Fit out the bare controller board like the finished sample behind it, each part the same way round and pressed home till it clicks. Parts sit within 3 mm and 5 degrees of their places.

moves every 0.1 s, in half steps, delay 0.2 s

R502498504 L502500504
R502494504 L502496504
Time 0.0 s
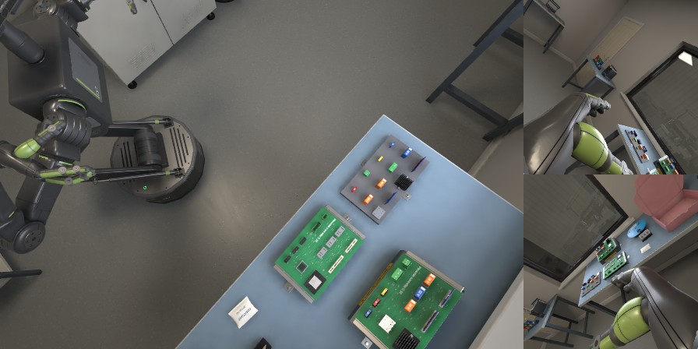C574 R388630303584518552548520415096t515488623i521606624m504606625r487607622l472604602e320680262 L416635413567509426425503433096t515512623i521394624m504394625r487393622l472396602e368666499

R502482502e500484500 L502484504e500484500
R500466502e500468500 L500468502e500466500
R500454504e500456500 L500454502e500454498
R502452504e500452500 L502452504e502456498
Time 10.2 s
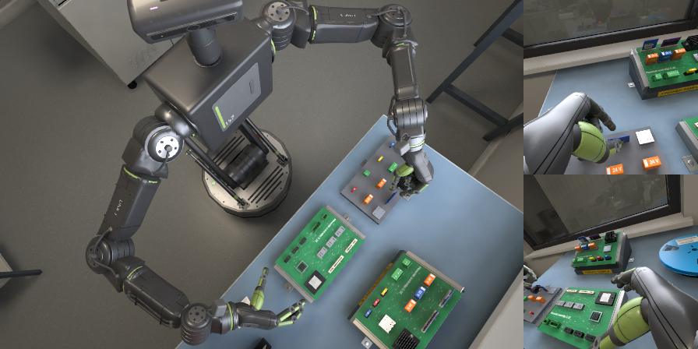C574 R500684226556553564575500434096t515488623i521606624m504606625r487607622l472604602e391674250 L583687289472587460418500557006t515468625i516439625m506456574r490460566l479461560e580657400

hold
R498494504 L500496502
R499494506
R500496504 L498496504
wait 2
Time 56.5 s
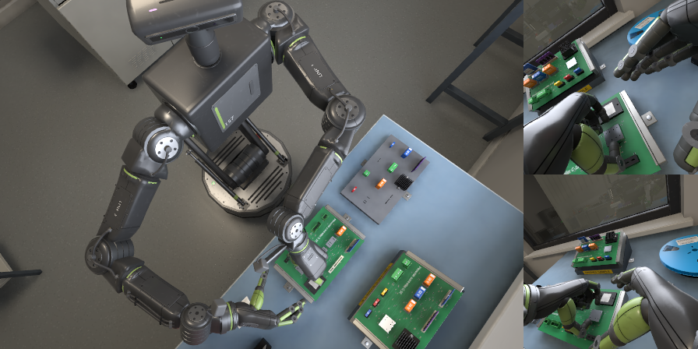C574 R500684226556553564575500434096t515488623i521606624m504606625r487607622l472604602e391673249 L514699238491599490427500568020t517477607i517429607m506456574r490459565l479461559e540651328

Lt500499500i500502499
Lt500497498i501509497m500500498r500500498l500500499
Lt500499500i500504500m500500501r499500500l500500501
Lt500497500i500503501m500500501
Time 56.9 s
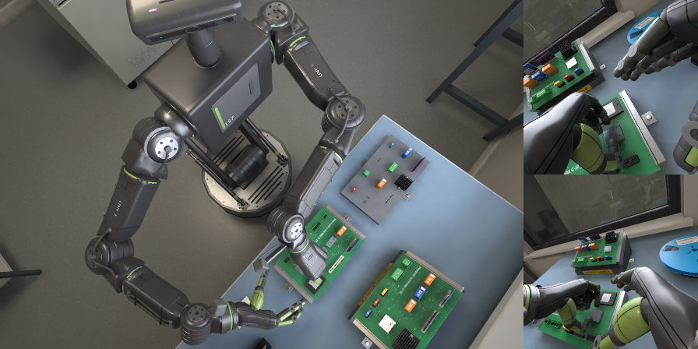C574 R500684226556553564575500434096t515488623i521606624m504606625r487607622l472604602e391673250 L514699238491599490427500568012t517472607i517434608m506456574r490460566l479461559e540651328

Lr500500501l500500501
Li500500501
Lt501495498i501507497m500500498r500500499l501500498
L500502504t500499500i500501500m500499500r500499500l501500500
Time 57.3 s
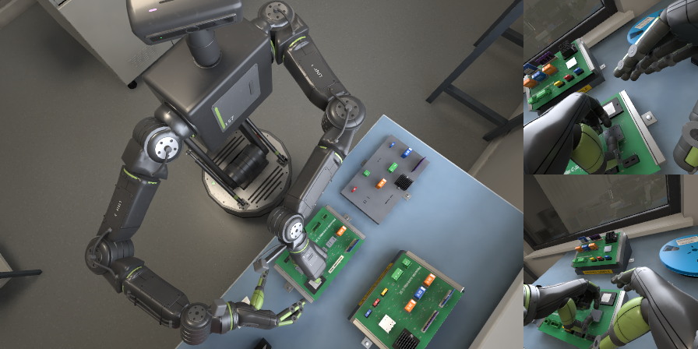C574 R500684226556553564575500434096t515488623i521606624m504606625r487607622l472604602e391673250 L514699238491599490427500568006t517469606i518439608m506457574r490460566l478461560e540651328

L500508504m500500501r500500501
L500512502t500501501i499497501m500500501r500500501
L500512502
L500514504i500499500
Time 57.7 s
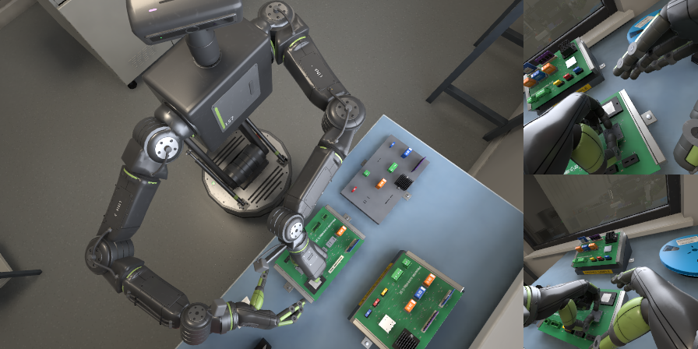C574 R500684226556553564575500434096t515488623i521606624m504606625r487607622l472604602e391673250 L515700238491599490427500568003t517466606i518441608m506456574r490460566l479461560e540652328

L500518504
L500524504i500499501
L500530502
L500532502t500502503i499499502
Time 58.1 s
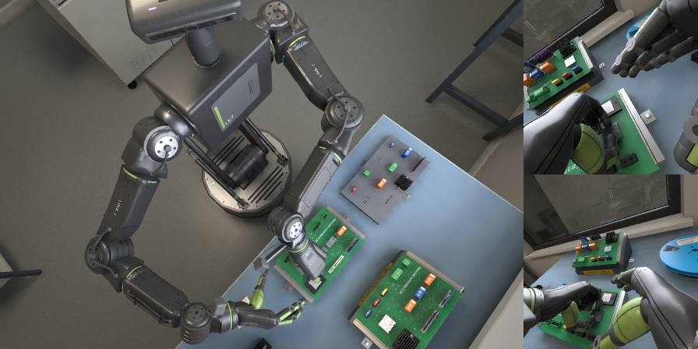C574 R500684227556553564575500434096t515488623i521606624m504606625r487607622l472604602e391674249 L514701238491599489427501568003t517466605i518440606m506457574r490460566l479461560e540652328

Lt501499501i500501501r500500499l500500499
L502522502t501495499i501505499m500500497r500500497l500500498
L502508502t501490497i501509497l501500497
L500490502t501490497i501510497m500500497r500500497
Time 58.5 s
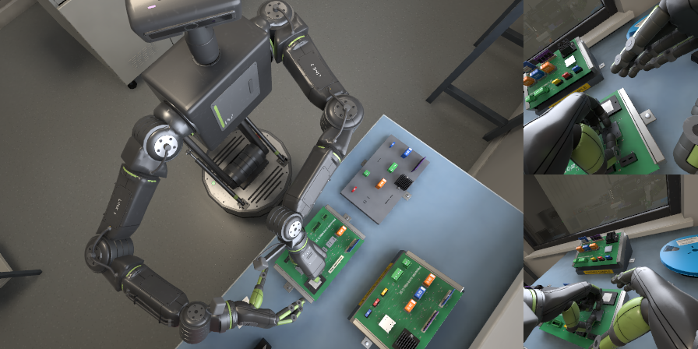C574 R500684227556553564575500434096t515488623i521606624m504606625r487607622l472604602e391674250 L514701238491599488427502568003t517465604i518439606m506457574r490460566l479461559e540652328

L498474504t501494499i501506499m500500497r500500497l501499497
L499458506t500508504i499494504m500500502r500500502l500500502
L501452506m500500502r500500502
L500460504t499508503r500499503l500500503
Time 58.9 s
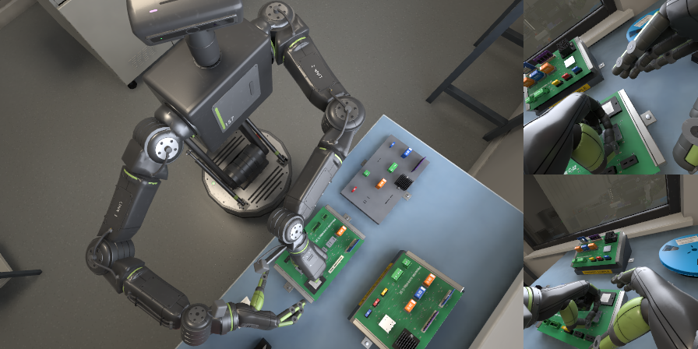C574 R500684226556553564575500434096t515488623i521606624m504606625r487607622l472604602e391673249 L515698238491599490427500568000t518458603i519446605m506457570r490460562l479461556e540649328

Lm500500502r500500502
Lr500500501
L500498502t500503500i500497500
L500500504t499513501i498487500
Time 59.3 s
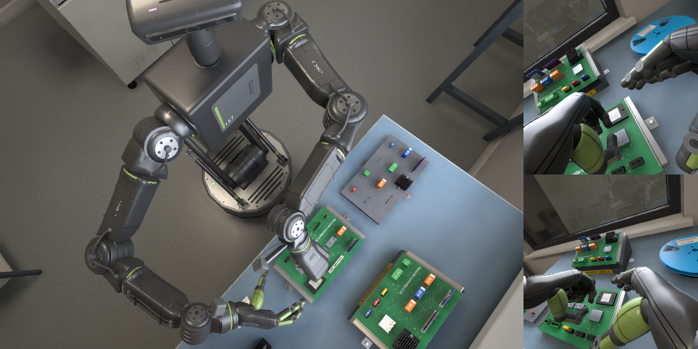C574 R500684226556553564575500434096t515488623i521606624m504606625r487607622l472604602e391673249 L515692238491599490427500568003t518466606i518440608m506457573r490460565l479461559e540647328

L498506504
L498516502
L498524502t500503499
L498526502
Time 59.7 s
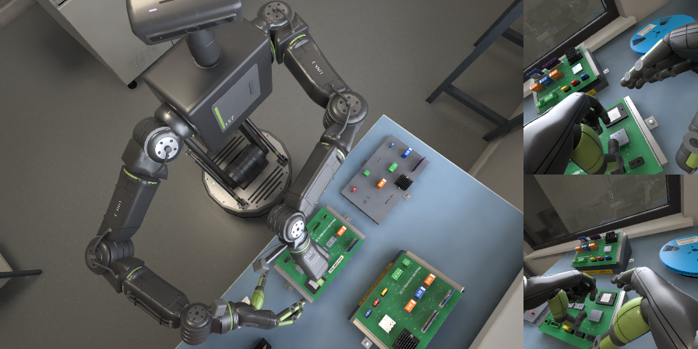C574 R500684226556553564575500434096t515488623i521606624m504606625r487607622l472604602e391673250 L515694238491599490427500568021t517478607i517428608m506457574r490460566l479461559e540648328

L498520504
L500510504
hold
hold
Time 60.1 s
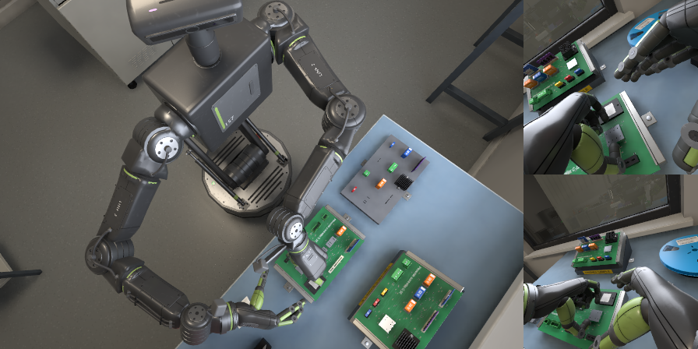C574 R500684226556553564575500434096t515488623i521606624m504606625r487607622l472604602e391673250 L514699238491599490427500568023t517479606i516427608m506457574r490460566l479461559e540650328

L500502502t500498501i501503500
L500506502t501488501i502512500
L498510502i501512500
L498510504t500490500i500505500
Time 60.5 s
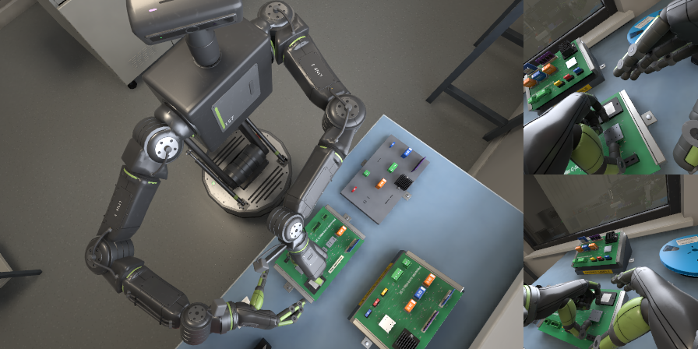C574 R500684226556553564575500434096t515488623i521606624m504606625r487607622l472604602e391673250 L514700238491599490427500568021t517478606i517428608m506457574r490460566l479461559e540651328

L500512504t500499500i500501499
L500520504t499502498i501506496m500500499r500500499l500500499
L502524504t500497497i502512494m500500497r500500497l500500497
L500528504t500493497i503515493
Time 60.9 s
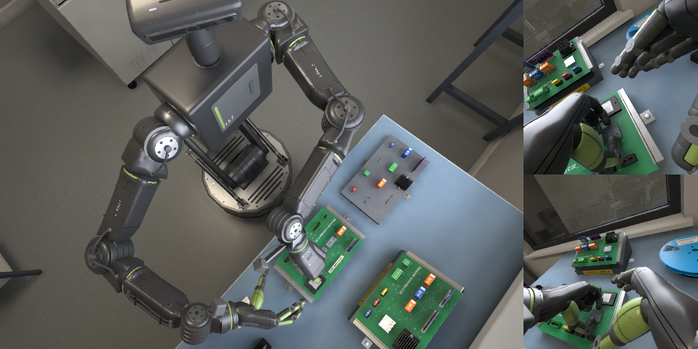C574 R500684226556553564575500434096t515488623i521606624m504606625r487607622l472604602e391673249 L514701238491599489427500568008t518468606i517434608m506457574r490460566l479461559e540651328

L498532504m500500497r500500497
L497536506t500491499i502515495m500500497r500500497l501499498
Li502514496m500500497l501499498
L493530509m500500497r500500497l501499498
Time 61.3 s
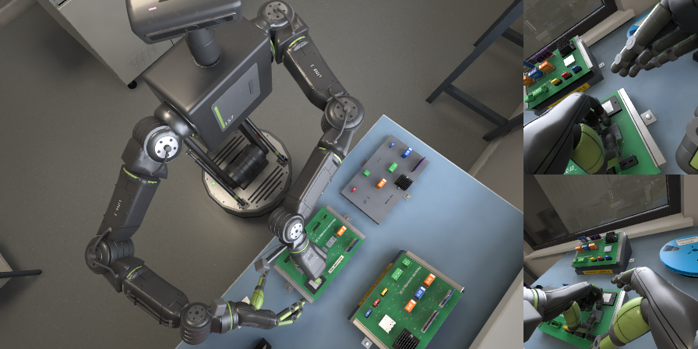C574 R500684226556553564575500434096t515488623i521606624m504606625r487607622l472604602e391674249 L515702238491599488426501568003t518466600i519439604m506457570r490460563l479461556e540652328

L491512509t500499504i501511499m500500497r500500497l500500498
L489492509t500502505i500508500m500500497l500500498
L489478509t500505504i500506500m500499498r500499499l500499499
L489466511t499507503i500503500m500499500r499498500
